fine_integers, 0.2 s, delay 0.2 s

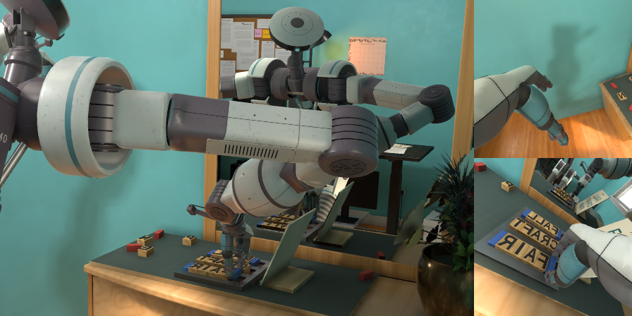R 543 -369 60, 0 0 -100, 98 -21 0, 23, tips 21 28 153, 22 88 154, 8 55 79. L 703 304 485, 0 0 -100, -100 0 0, 119, tips 22 14 152, 30 -130 154, 6 -130 154. Camera -969 -748 649, 95 24 -17, 25 -97 3
54255,-36856,5986,-24469,-19686,-6,2290,2110,2835,15299,2220,8782,15431,845,5547,7853,70287,30379,48463,22181,-22208,-5,11900,2156,1355,15194,2991,-12967,15357,582,-13018,15446

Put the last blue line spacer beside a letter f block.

54386,-36521,5212,-24471,-19703,-23,749,2218,4513,14957,2419,7157,15079,847,5469,7913,70245,30389,48486,22175,-22213,1,11900,2156,1354,15195,2991,-12967,15357,582,-13018,15446
